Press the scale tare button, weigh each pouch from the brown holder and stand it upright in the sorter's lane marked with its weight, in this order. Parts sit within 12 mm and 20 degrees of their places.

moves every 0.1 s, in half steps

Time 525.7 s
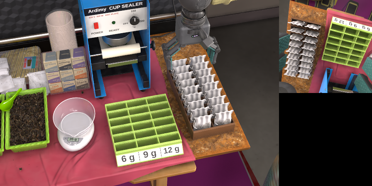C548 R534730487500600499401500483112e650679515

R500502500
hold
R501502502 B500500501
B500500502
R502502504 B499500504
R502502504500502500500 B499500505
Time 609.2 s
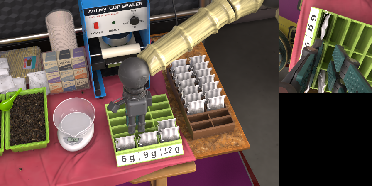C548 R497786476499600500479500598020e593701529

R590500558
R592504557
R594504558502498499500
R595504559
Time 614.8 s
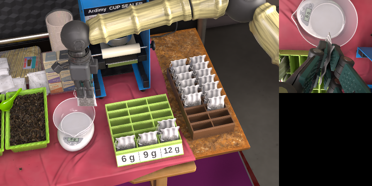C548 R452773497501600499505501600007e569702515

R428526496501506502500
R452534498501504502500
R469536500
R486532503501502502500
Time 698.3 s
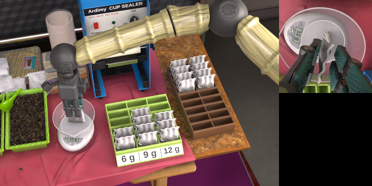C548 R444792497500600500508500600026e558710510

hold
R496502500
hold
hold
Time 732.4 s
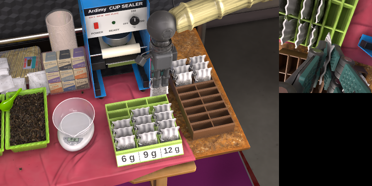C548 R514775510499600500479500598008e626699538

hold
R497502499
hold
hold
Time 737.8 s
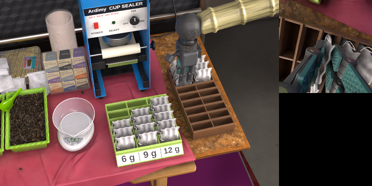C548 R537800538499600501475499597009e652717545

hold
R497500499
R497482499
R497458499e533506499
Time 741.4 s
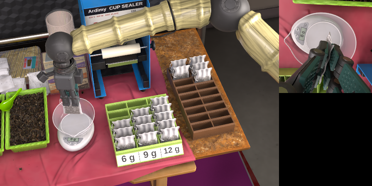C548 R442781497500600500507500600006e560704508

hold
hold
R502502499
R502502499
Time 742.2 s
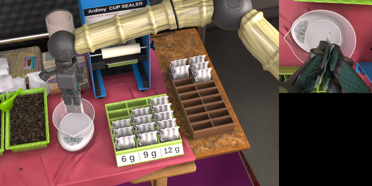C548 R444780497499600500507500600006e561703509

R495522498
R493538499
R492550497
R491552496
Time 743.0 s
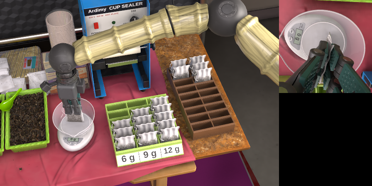C548 R443792497500600500507500600006e557709509

hold
hold
R501502502
hold
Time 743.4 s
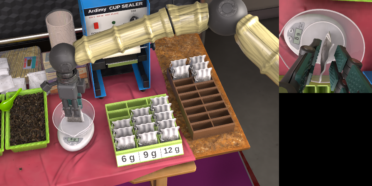C548 R443792497500600500507500600026e559709510

hold
hold
hold
hold
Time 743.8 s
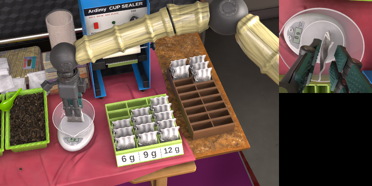C548 R443792497499600500507500600026e559709510

hold
hold
hold
hold
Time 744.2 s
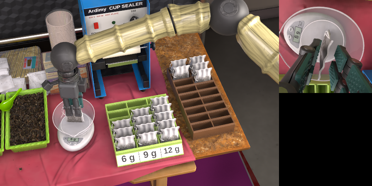C548 R444792497499600500507500600026e558709509

hold
hold
hold
R495506498
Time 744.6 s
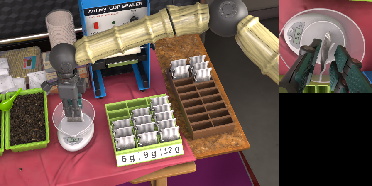C548 R443792497500600500507500600026e557709509

R492506497
hold
hold
hold
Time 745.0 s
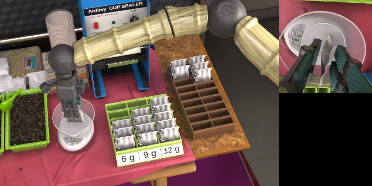C548 R442793496500600500507500600026e557710508

R498504501500500500481
hold
hold
hold
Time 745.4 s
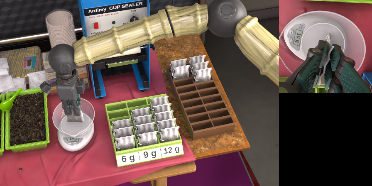C548 R442793497499600500507500600008e557710509

R497496499
R497476499500500500497
R501452497500498500500
R513436498500496500500
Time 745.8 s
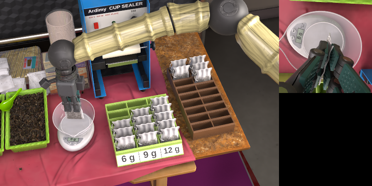C548 R443787497499600500507500600005e558707508

R532434497499492498500
R560448494499486498500
R587468494500482500500
R606488493500478500500
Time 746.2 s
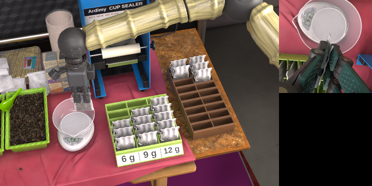C548 R454776495499600501497499600005e570698514

R610498496499476498500
R601502496499478498500
R580504495499482498500
R553506493498488496500
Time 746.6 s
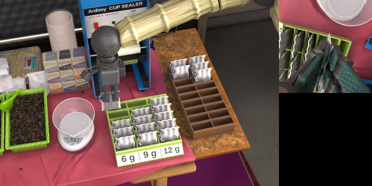C548 R477774494498600500482499598005e588695524

R522508491500492496500
R502510490
hold
hold
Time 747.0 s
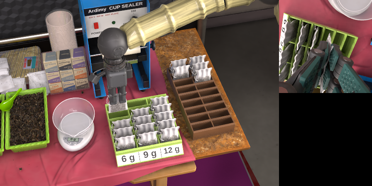C548 R480775493500600501478499598005e590694525

hold
hold
hold
hold
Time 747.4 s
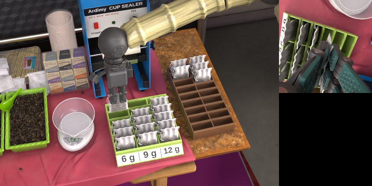C548 R480775493500600500478500598005e590695525

R498500501
hold
hold
hold
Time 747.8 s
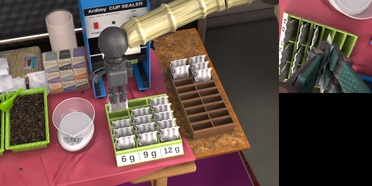C548 R480775493500600500478500598005e590694525

R496522502
R495540503
R495560503
R496566500
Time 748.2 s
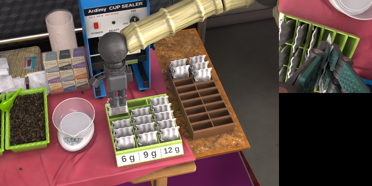C548 R480781494500600500478500598005e589697525

R497566499
R498556501
R498554501
R497550499
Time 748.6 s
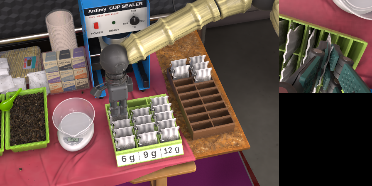C548 R480791494499600500478499598005e587701527

R496560500
R492560502
R492552502
hold
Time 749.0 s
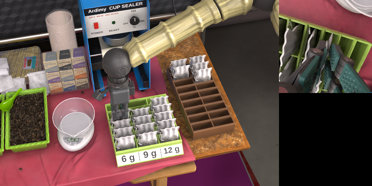C548 R481795494498600500478499598008e587703527

R489542501
R489540501498500496504
hold
R491534500
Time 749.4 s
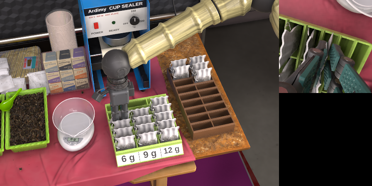C548 R481797494499600500479500598008e586703527

R491520500
R491506500
R491496500501500497500
R495490498502500495500
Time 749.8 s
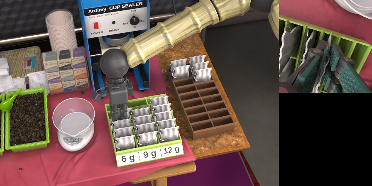C548 R480796494500600500478500598007e586703527

R496488497502500490500
R496488497503500487500
R497492499504500487500
R497496499504500489500
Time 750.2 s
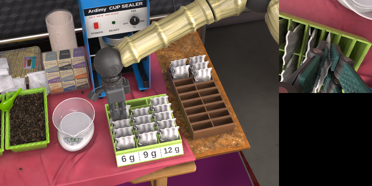C548 R480793493508600502478500598007e582701524

R497498499
R497502499501500497500
hold
hold
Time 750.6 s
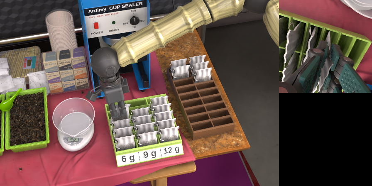C548 R480792493511599503478500598007e581701523

hold
hold
R501504502
R502504504
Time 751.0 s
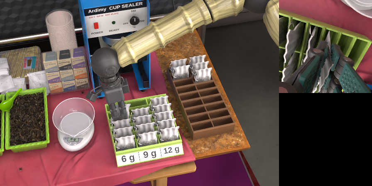C548 R480792494511599503478500598007e581701523

hold
hold
hold
R495502498503500496500
R493502499505500493500
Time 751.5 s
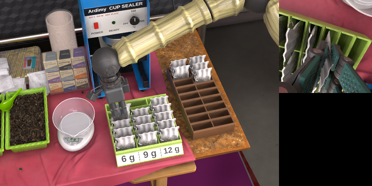C548 R480792494511599503478499598007e580700523

R493502499509500491500
R494502501510498493500
R494500501508498494500
R496502500506500495500
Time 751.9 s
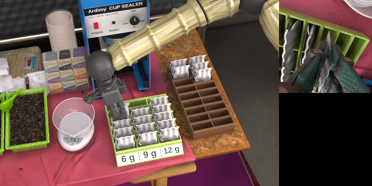C548 R479792494517598509477495597007e576699519

hold
hold
hold
hold
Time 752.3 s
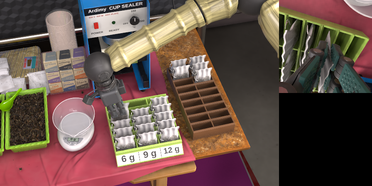C548 R479792494518598511478494597007e575699518

R497514499
R498524501
R498534501
R496538500
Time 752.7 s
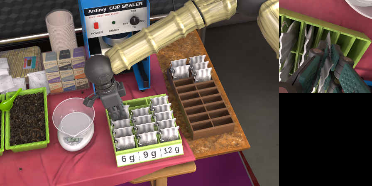C548 R479796494518598511478494597007e574700518

R496538500
R497532499
R497520499
hold
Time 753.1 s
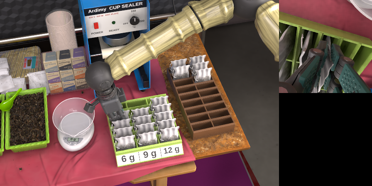C548 R479802494518598510478494597007e573703519

hold
hold
R497502499499500498510
R497502499499500498508
hold
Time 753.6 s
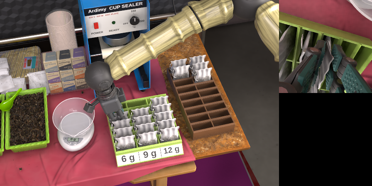C548 R479802494518598510477494597015e573703519

hold
R498492501
R497470499
R500450500500500500505
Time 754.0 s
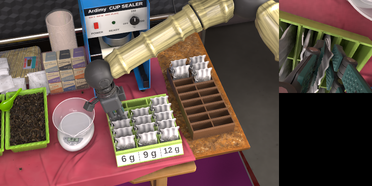C548 R479799494518598510477494597015e574702519

R503440501
R515446512500500500500
R536462527499500503500
R561480541497500504500
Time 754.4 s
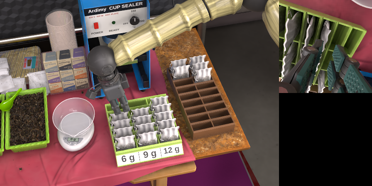C548 R483787496517598510477494597020e581696520

R579492554496498506500e625500565
R587500561496498506500
R589504560496500504500
R588504559496500504500
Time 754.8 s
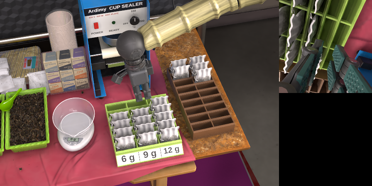C548 R502786508512599507477496597020e603697532

R589504560496500504500
R592504563496500504500
R592504561497500504500
R591504559498498505500
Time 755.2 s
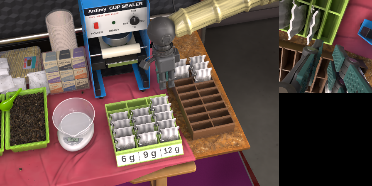C548 R522786522507600504477497597020e629702540

R589502560496498506500
R592502561496500504500
R589504560497500504500e644572514
R583506557497500504500
